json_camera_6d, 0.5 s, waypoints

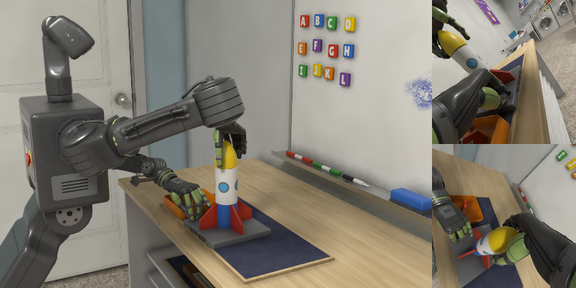R 27 43 1466, 1 97 25, 37 -23 90, 74, tips 15 2 125, 21 91 126, 4 91 125, -12 92 122, -27 93 108. L -72 222 1542, 38 92 -11, -61 34 71, 0, tips 14 -47 122, 22 -52 126, 3 -50 125, -12 -47 122, -28 -90 109. Base. Camera 643, -1 -97 -25
{"right": {"position": [0.027, 0.043, 1.466], "rotation": [-0.930, -0.084, 0.357, 0.367, -0.231, 0.901], "gripper": 0.074, "thumb": [0.015, 0.002, 0.125], "index": [0.021, 0.091, 0.126], "middle": [0.004, 0.091, 0.125], "ring": [-0.012, 0.092, 0.122], "little": [-0.027, 0.093, 0.108]}, "left": {"position": [-0.072, 0.222, 1.542], "rotation": [-0.691, 0.204, -0.694, -0.613, 0.344, 0.711], "gripper": 0.000, "thumb": [0.014, -0.047, 0.122], "index": [0.022, -0.052, 0.126], "middle": [0.003, -0.050, 0.125], "ring": [-0.012, -0.047, 0.122], "little": [-0.028, -0.090, 0.109]}, "base": [0.000, 0.000, 0.000]}

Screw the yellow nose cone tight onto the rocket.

{"right": {"position": [0.028, 0.043, 1.467], "rotation": [-0.961, -0.065, 0.268, 0.276, -0.241, 0.930], "gripper": 0.067, "thumb": [0.015, 0.006, 0.125], "index": [0.021, 0.087, 0.126], "middle": [0.004, 0.086, 0.125], "ring": [-0.012, 0.087, 0.122], "little": [-0.027, 0.085, 0.109]}, "left": {"position": [-0.073, 0.230, 1.545], "rotation": [-0.692, 0.199, -0.694, -0.619, 0.332, 0.712], "gripper": 0.001, "thumb": [0.015, -0.047, 0.122], "index": [0.021, -0.044, 0.123], "middle": [0.004, -0.048, 0.124], "ring": [-0.012, -0.047, 0.121], "little": [-0.028, -0.090, 0.109]}, "base": [0.000, 0.000, 0.000]}
